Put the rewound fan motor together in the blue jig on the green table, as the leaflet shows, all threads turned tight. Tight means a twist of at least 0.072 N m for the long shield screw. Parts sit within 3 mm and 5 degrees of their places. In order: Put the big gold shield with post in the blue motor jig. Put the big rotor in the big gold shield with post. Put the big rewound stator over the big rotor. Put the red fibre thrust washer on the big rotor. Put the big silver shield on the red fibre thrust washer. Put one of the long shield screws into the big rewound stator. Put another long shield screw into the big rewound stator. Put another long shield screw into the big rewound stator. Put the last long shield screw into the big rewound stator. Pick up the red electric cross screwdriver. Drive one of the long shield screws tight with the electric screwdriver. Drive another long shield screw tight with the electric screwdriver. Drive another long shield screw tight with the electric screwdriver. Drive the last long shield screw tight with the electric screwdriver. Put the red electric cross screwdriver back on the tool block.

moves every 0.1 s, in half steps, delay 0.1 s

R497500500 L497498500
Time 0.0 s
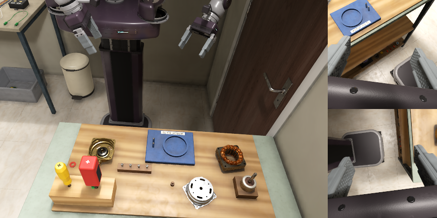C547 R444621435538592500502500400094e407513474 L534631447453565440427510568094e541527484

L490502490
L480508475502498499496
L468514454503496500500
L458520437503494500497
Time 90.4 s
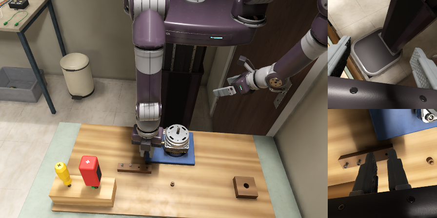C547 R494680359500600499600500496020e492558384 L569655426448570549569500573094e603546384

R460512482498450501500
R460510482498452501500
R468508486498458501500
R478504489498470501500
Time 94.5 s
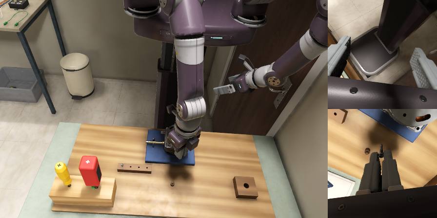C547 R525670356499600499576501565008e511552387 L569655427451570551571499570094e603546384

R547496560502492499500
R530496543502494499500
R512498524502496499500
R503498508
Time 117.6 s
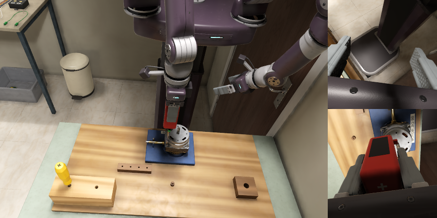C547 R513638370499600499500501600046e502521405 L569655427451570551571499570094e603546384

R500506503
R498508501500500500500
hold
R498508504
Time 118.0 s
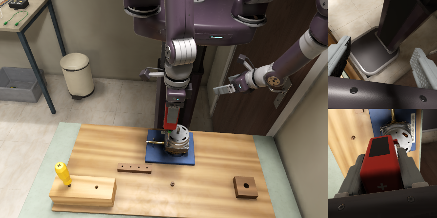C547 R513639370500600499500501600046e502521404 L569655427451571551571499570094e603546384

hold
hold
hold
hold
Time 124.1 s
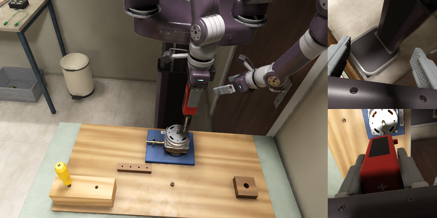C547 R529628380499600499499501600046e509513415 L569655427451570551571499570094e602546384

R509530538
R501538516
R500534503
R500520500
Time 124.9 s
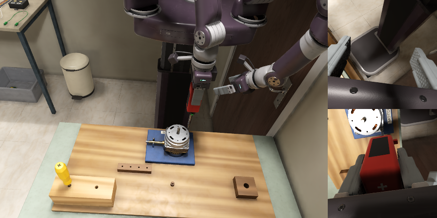C547 R533637389500600499500501600046e514518415 L569655427451570551571499570094e603546384

hold
hold
hold
R497500500
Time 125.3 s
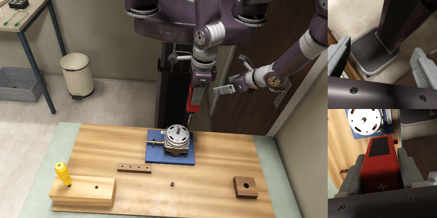C547 R533637389500600499500501600046e514518415 L569655427451570551571499570094e602546384

R498502497
R499502498
R498498501498502501500
hold
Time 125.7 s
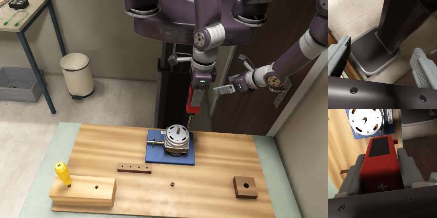C547 R533638388500600500500500600046e514518414 L569655427451570551571499570094e603546384

hold
hold
R498502501
R498506501
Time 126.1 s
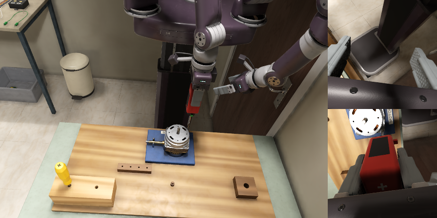C547 R533638388500600499501501600046e514518415 L569655427451570551571499570094e603546384

R498506504
R497506502
R498508501
hold
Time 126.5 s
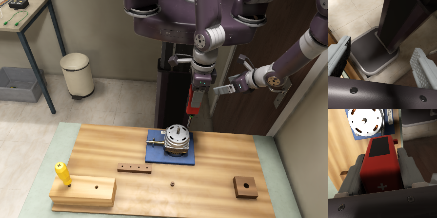C547 R533639388499600499501501600046e515519414 L569655427451570551571499570094e602546384

R497506502
hold
hold
hold
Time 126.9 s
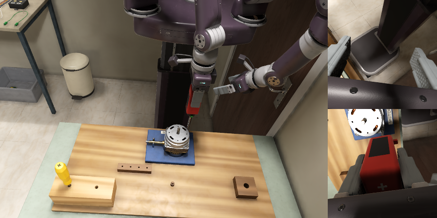C547 R533639388500600500501500600046e515519414 L569655427451570551571499570094e602546384

hold
R497506502
hold
hold
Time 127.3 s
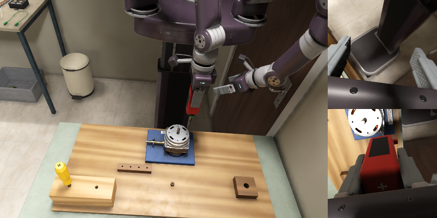C547 R533639388499600499501501600046e515520414 L569655427451570551571499570094e602546384

R498508501
hold
R497506502
hold
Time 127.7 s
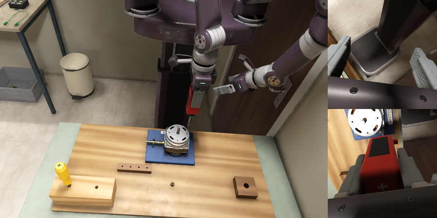C547 R533639388499600499501501600046e515520414 L569655427451571551571499570094e602546384

hold
hold
R497506502
hold
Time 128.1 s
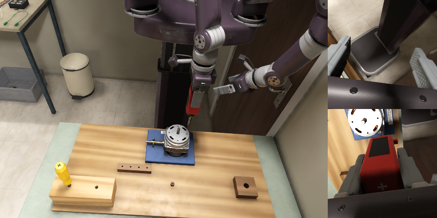C547 R533639388499600499501501600046e515520414 L569655427451570551571499570094e602546384

R498508501
hold
R497506502
hold
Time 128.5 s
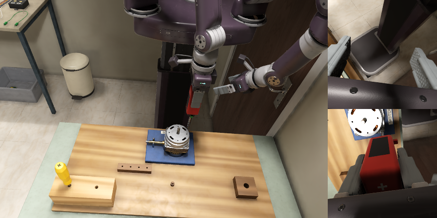C547 R533639388499600499501501600046e515520414 L569655427451571551571499570094e602546384

hold
hold
R498506501
hold
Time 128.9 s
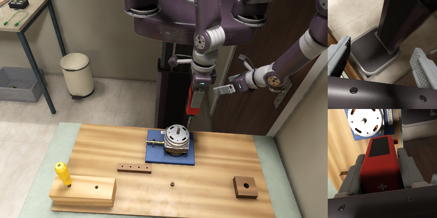C547 R533640388499600499501501600046e515520414 L569655427451570551571499570094e602546384

R497506502
hold
hold
R497508502
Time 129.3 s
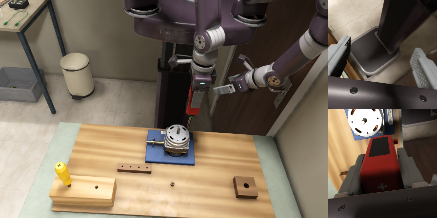C547 R533640388499600499501501600046e515520414 L569655427451570551571499570094e602546384

hold
R498506501
hold
hold
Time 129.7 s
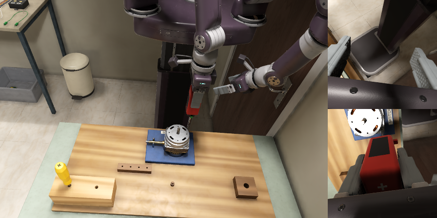C547 R533640388499600499501501600046e515520414 L569655427451570551571499570094e602546384

R497506502
hold
R497506502
hold
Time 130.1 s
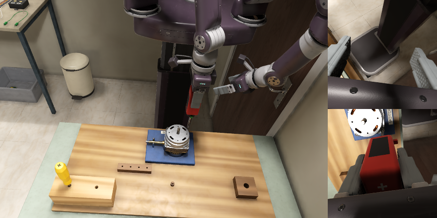C547 R533640388499600499501501600046e515520414 L569655427451570551571499570094e602546384

R497506502
hold
hold
hold
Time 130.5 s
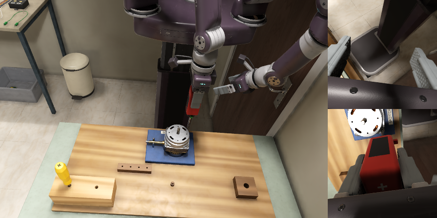C547 R533640388499600499500501600046e515520413 L569655427451570551571499570094e602546384

hold
hold
R497508502
R497506502499504498500
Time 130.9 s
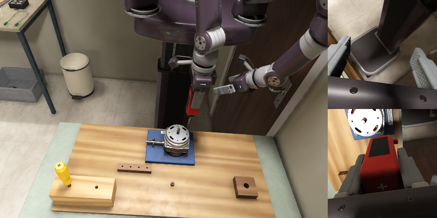C547 R533640388499600500498500600046e515520413 L569655427451570551571499570094e602546384

hold
hold
hold
hold
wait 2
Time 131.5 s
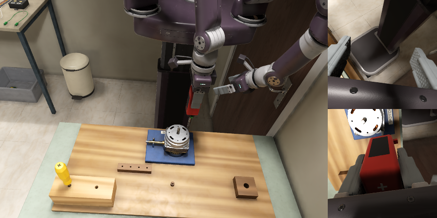C547 R533640388500600499499501600046e515520413 L569655427451570551571499570094e602546384

hold
R497504502500494500500
R497500502500484500500
R497498502498484501500
R497492502498488501500
R497474502
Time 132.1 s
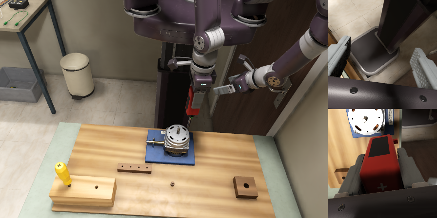C547 R533640388500600500491500600046e515520413 L569655427451570551571499570094e602546384

R496454498
R496446481500504500500
R496448459500510500500
R495466433500514500500
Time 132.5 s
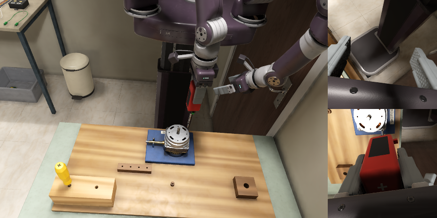C547 R533632386500600499489501599046e512515416 L569655427451570551571499570094e603546384

R495490420500514500500
R495514437499510498500
R498530465497508500500
R498536490
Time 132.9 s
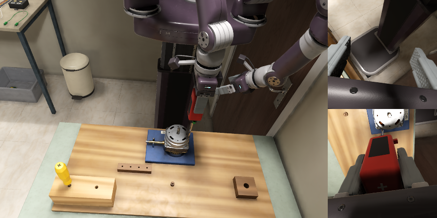C547 R532630371500600500498500600046e511517409 L569655427451570551571499570094e602546384

R498532501
R498518504
hold
hold
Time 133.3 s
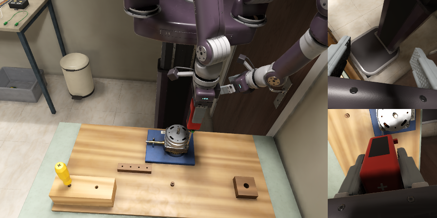C547 R532637370500600499500501600046e513522405 L569655427451570551571499570094e603546384

hold
hold
R498498504
hold
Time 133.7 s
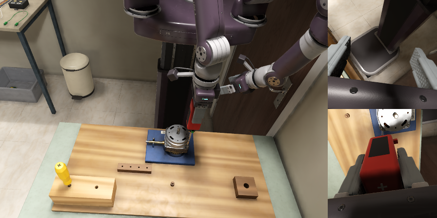C547 R532637369500600499500501600046e513522405 L569655427451570551571499570094e603546384

R497498502
hold
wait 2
R497498502
R497504502500500497500
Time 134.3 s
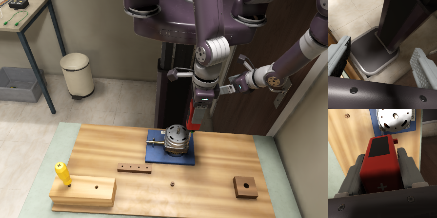C547 R532637369500600499500501600046e513523405 L569655427451570551571499570094e603546384

R498508501
R498506501
R498506501
R497508502
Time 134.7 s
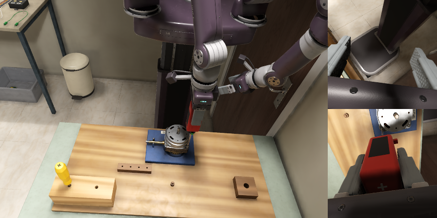C547 R532639369501600499500501600046e513524404 L569655427451570551571499570094e603546384

hold
hold
hold
hold
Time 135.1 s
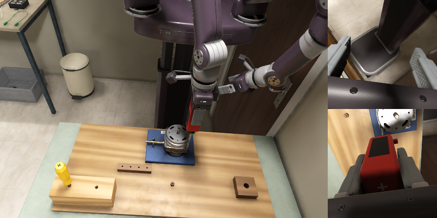C547 R532639369501600499500501600046e513524404 L569655427451570551571499570094e602546384

hold
hold
hold
hold
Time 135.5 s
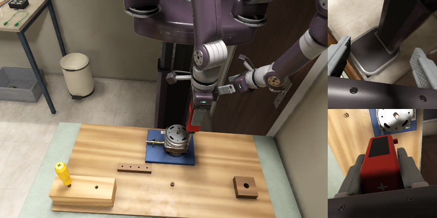C547 R532639369501600500500500600046e513524404 L569655427451570551571499570094e602546384

hold
hold
hold
R498506504
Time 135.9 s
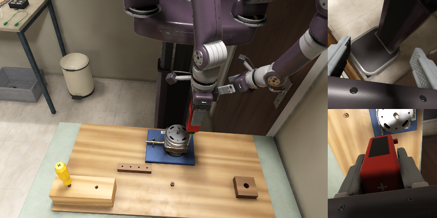C547 R532639369501600500500500600046e513524404 L569655427451570551571499570094e602546384

hold
hold
R497508502
hold
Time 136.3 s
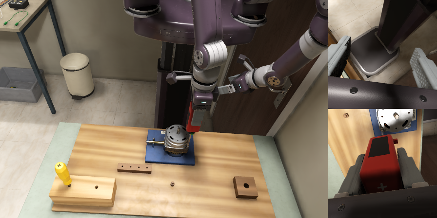C547 R532639369501600499500501600046e513524404 L569655427451570551571499570094e602546384

hold
hold
hold
hold
